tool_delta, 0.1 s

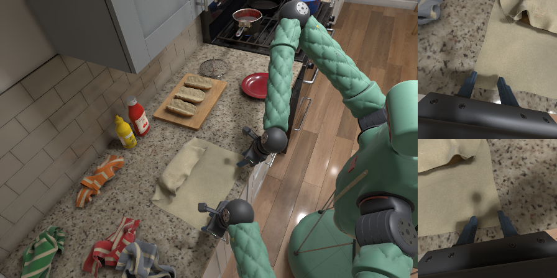R 63 904 642, -48 84 25, 47 1 88, 46. L -75 904 381, -48 84 26, 47 -1 88, 47. Base. Camera 1366, -6 76 64, 100 8 0

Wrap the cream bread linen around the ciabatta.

R497500504500500500500 L497500504500500500500 B500500500
